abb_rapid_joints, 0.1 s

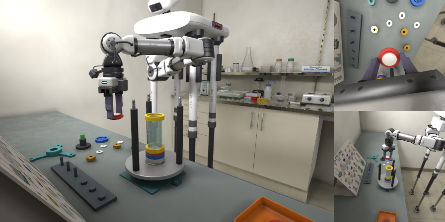R joints -77 103 87 106 77 89 35, 685 193 160, 1 0 -100, -89 -45 -1, 54. Torso joints 676. Base. Camera 1073 735 302, -76 -62 -20, -63 78 0
MoveAbsJ [-77.5,103.0,87.0,105.7,76.9,89.0,34.6], vmax, fine, tool0;
g_MoveTo 54.1;
Set_torso [676.4];
Set_base [0.0,0.0,0.0];

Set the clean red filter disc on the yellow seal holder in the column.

MoveAbsJ [-78.2,107.0,82.0,101.1,71.9,94.0,38.4], vmax, fine, tool0;
g_MoveTo 46.0;
